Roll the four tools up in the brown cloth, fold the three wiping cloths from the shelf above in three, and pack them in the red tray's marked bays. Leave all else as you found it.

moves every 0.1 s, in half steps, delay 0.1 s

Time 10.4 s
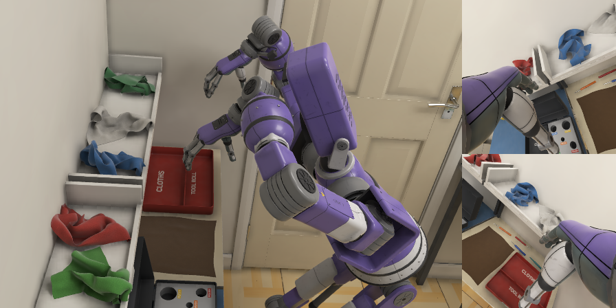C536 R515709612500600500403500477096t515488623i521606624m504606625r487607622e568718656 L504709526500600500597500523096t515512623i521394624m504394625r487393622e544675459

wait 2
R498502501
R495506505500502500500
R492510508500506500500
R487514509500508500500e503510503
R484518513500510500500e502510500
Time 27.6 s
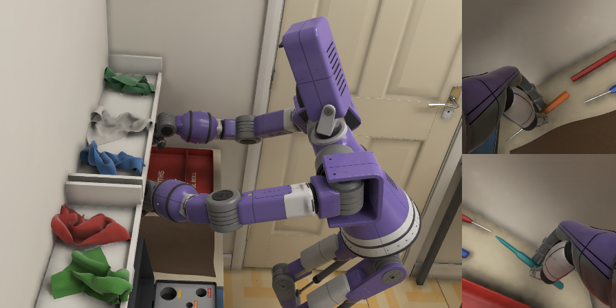C536 R436810642489599500401490504008t516534624i521557626m504556625r488553622e539767651 L438816557500600500599500512008t515467624i521444626m504444626r487449622e517741514

R506500493 L507500504498502500500
R514498487500498500500 L519500507
R523496481 L530500512498506501500
R528494478500496500500 L537500516498508501500e499488479
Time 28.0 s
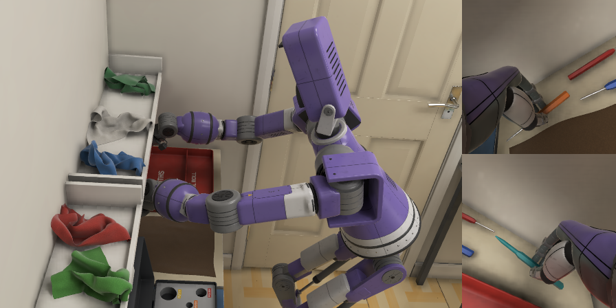C536 R438810640489599500401489503008t516534624i521557626m504556625r488553622e540768652 L441815558500600499599500511008t515467624i521444626m504444626r487449622e517740513

R536496474 L545502520496510499500
R538496471500494500500t498513495m500498499r500497498 L548502521496510499500
R539496467 L552502524496510499500
R539494469500494498500 L550502521496510499500
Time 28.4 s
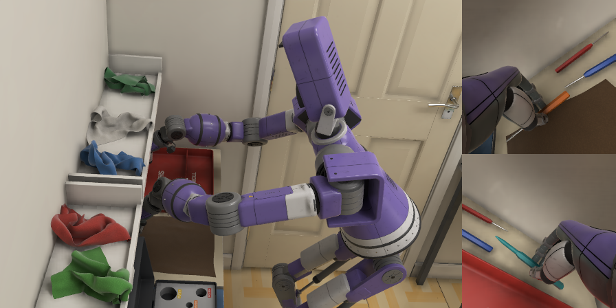C536 R445809635489599500401489500008t516534624i521557626m504556625r487552622e545771654 L450816562499600497600501504008t515467624i521444626m504444626r487449622e517739509

R541496467 L550502521496512499500
R539496469500494500500 L548506523496512499500e500494494
R536496472 L541514519e500500502
R528496478500496500500 L528524513498506500500e501508504
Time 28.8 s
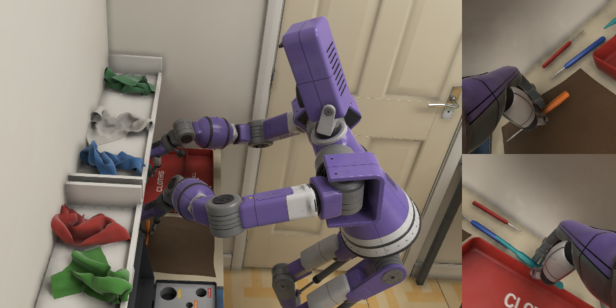C536 R453807628489599500401489496008t515534624i521557626m504556625r487552621e551774656 L460817566499600494600501496008t515467624i521444626m504444626r487449622e517738506

R521496483r501499500 L517526506
R514498487499498498500 L510522502
R508498494 L504510501
hold
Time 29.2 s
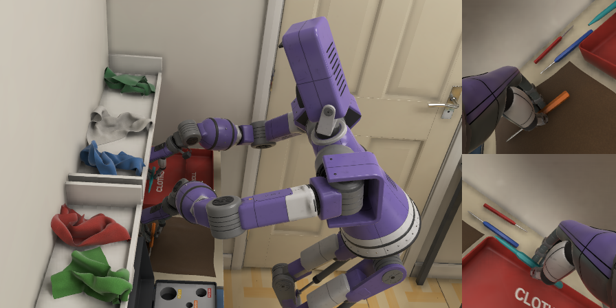C536 R457807625490599499401490495008t515534624i521557626m504556625r488553622e553776657 L463821567499600493600501494008t515467624i521444626m504444626r487449622e518740507

hold
hold
L500502500
L500504502498500500500t499487496m501503498r501502499
L500504502
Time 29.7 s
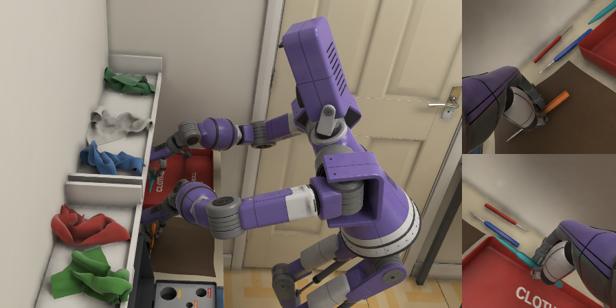C536 R457807625490599499401490495008t515534624i521557626m504556625r488553622e553776657 L463822567499600493600500494008t515467624i521444626m504444626r487449622e518740507

L502504500
L502506499
L500506500500502498500
L500500500500500500500t501486496i499509497m500504499r500501499
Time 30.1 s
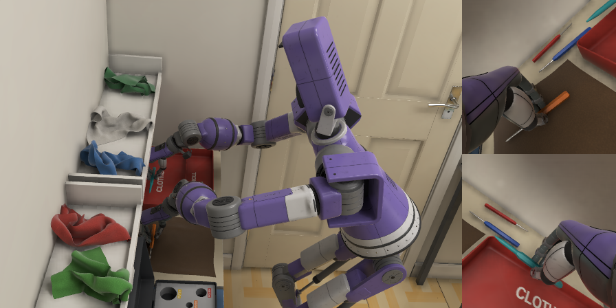C536 R457807625490599499401490495008t515534624i521557626m504556625r488553622e553776657 L464822568499600492600500494008t515467624i521444626m505445625r488449621e518741508

hold
hold
hold
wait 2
Lt501485496m500505498r500500501
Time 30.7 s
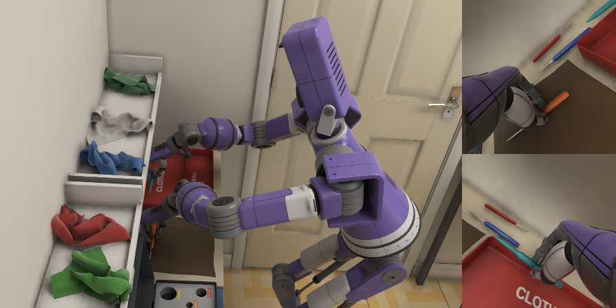C536 R457807625490599499401490495008t515534624i521557626m504556625r488553622e553776657 L464822568499600492600500494007t515467625i521444626m504445626r488449621e518741508

L500500500t501489497i500506498m500502499r500497500
Lt500497498i500498499m500496499r500495500
Lt500504500i500491500m500492500r499484502
Rt500513496r500497498 Lt500506500i500490500m500491500r500488501
Lt500507500i500492499m500492500r500491500
Lt500503500i500497500m500496500
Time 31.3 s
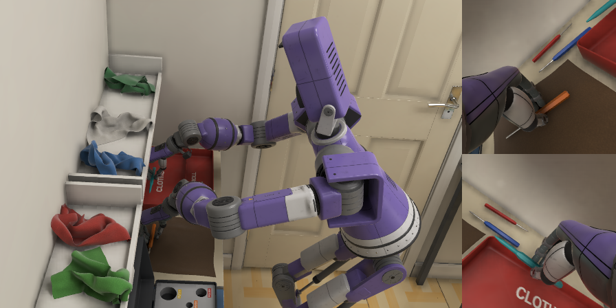C536 R457807625490599499401490495008t515534624i521557626m504556625r488553622e553776657 L464822568499600492600500494017t515469624i521437626m504438625r487437623e518741508

Rr500499500
Lr500499500
L500498500i500501500
hold
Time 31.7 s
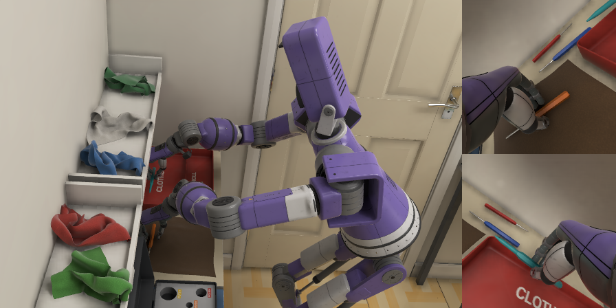C536 R457807625490599499401490495008t515534624i521557626m504556625r488552621e553776657 L464822568499600492600500494024t515472624i521434626m504434625r488434622e518741508

hold
L500498500
hold
hold
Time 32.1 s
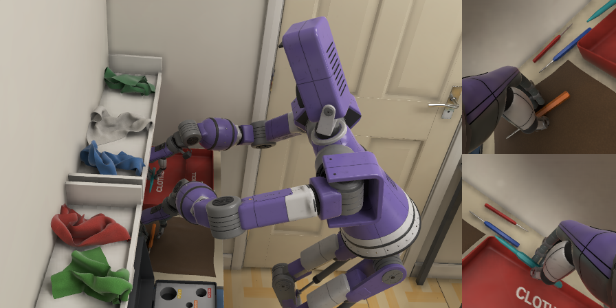C536 R457807625490599499401490495008t515534624i521557626m504556625r488552621e553776657 L464822568499600492600500494023t515472624i521434626m504434625r488434622e518741508

hold
R503500488 L500488498502502499500
R508500477500498498500 L501474496
R512500460 L503456486
R515498450500496498500 L508450477504500501500
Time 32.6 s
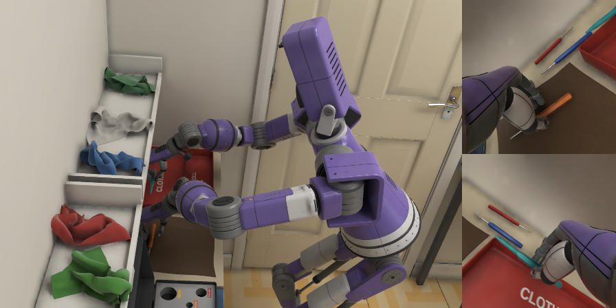C536 R458807622491600499401491494008t515534624i521557626m504556625r488552621e553776657 L464818567500600494600500493023t515472624i521434626m504434625r488434622e518739506

R518500438501496496500 L517450459506500501500
R519500433501496496500 L527460443505502503500e517468424
R518502428501498496500 L531466434505502503500e522466421
R516502428501498496500 L532468430503502505500e529470421
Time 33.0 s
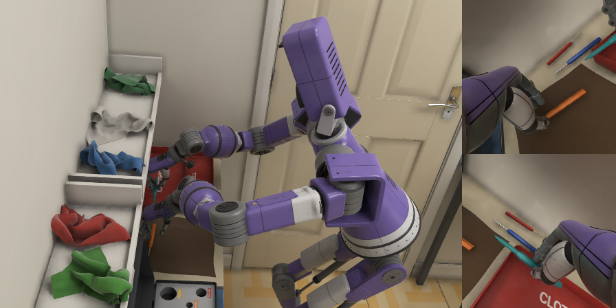C536 R462807609493600499401493492008t515534624i521557626m504556625r488552621e552778652 L468809558497600497600502493023t515472624i521434626m504434625r488434622e519734495

R512504429503498495500 L532470432503502503500
R510504430 L533470434503502503500
R509506426503500497500 L532472430503502503500
R508506428503500497500 L532476430503502503500
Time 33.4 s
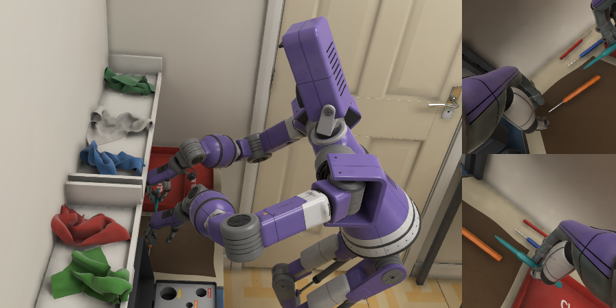C536 R464808595495600501401496491008t515534624i521557626m504556625r488552621e548781643 L474802544494600500599506491023t515472624i521434626m504434625r488434622e526729478

R508504428503498495500 L530482429501502502500e552482435
R510506430503498495500 L531484427500502500500
R508510428 L530484425500504500500
R508516430502500499500 L531486425
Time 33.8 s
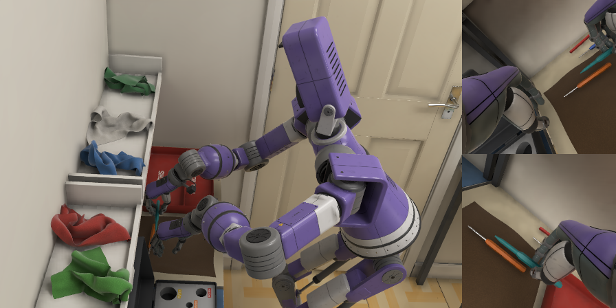C536 R466809580499600503401499490008t515534624i521557626m504556625r488552621e544782632 L480798530493600501599507490023t515472624i521434626m504434625r488434622e537725464

R506520437 L527488435500502502500
R504522452 L522490446500502500500
R500518467 L516494461500502500500
R500514475e494498484 L511494472e529490483
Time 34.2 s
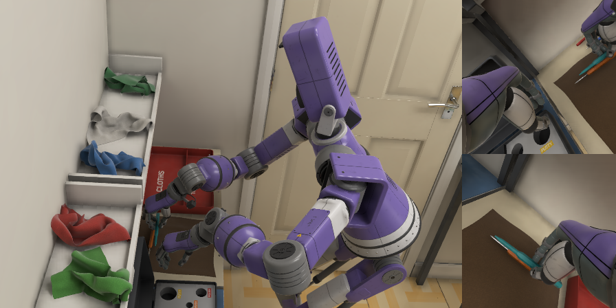C536 R467813569499600504401500490008t515534624i521557626m504556625r488552621e543783623 L485796517492600501599508488023t515472624i521434626m504434625r488434622e550724453

R500506485 L506498485
R501502496500500500500
L500500500
Rt501513497i499491497
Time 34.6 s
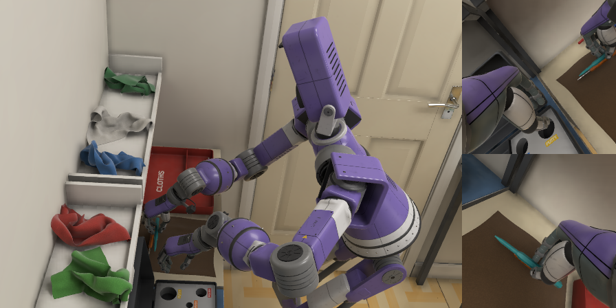C536 R467814566499600504401500490008t515534624i521557626m504556625r488552621e542782621 L487796514492600501599508488023t515472624i521434626m504434625r488434622e554723451

hold
R500502500500500502500
R500504500500502506500
R502508500499502510500
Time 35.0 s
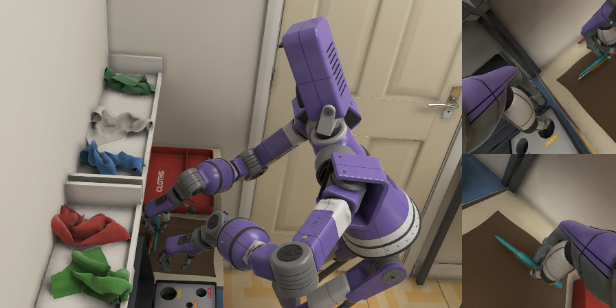C536 R467815566499600504401499490008t515534625i520557626m504556625r488552621e542783621 L487796514492600501599508488023t515472624i521434626m504434625r488434622e554723451

R504510501499502512500
R504514501498502514500
R504514499500502516500
R506514500499502518500
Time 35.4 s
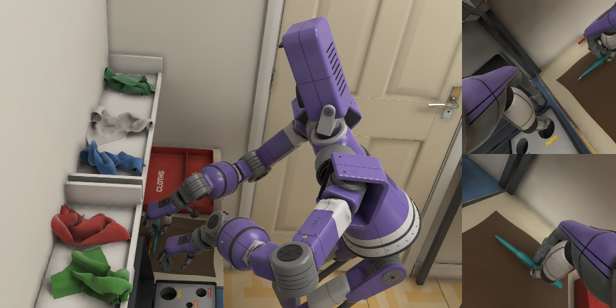C536 R467817566489599504401490492008t515534625i520557626m504556625r488552621e545785622 L487796514492600501599508488023t515472624i521434626m504434625r488434622e554723451

R504512501497502518500
R504512501498502514500
R504512501499502512500
R502508499499502510500
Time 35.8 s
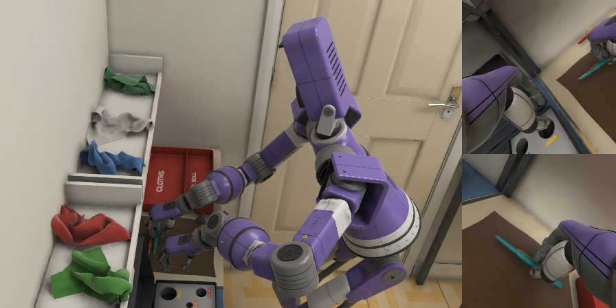C536 R468819566478598503403479493008t515534625i520557626m504556625r488552621e550788624 L487796514492600501599508488023t515472624i521434626m504434625r488434622e554723451

R502506500500502508500
hold
hold
hold
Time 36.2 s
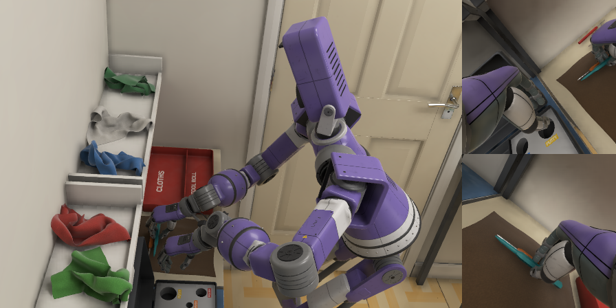C536 R468820566474596503404474494008t515534625i520557626m504556625r488552621e553789624 L487796514492600501599508488023t515472624i521434626m504434625r488434622e554723451

hold
hold
Rt500512496m501498500
Rt500506499i500496499m500499500r500499500
